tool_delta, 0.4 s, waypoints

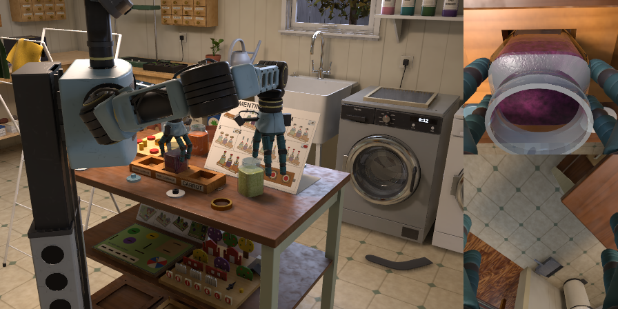R 96 412 1098, 0 100 0, -20 0 98, 112, tips 19 -66 131, 19 66 131, -19 66 131, -19 -66 131. L -207 587 1625, 0 100 0, 82 0 -58, 76, tips 19 45 131, 19 -47 131, -19 -47 131, -19 46 131. Base. Camera 678, 0 34 94, 100 -1 0

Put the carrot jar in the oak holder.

R500500500 L501499439500500500519t500511500i500492500m500491500r500511500 B500500500
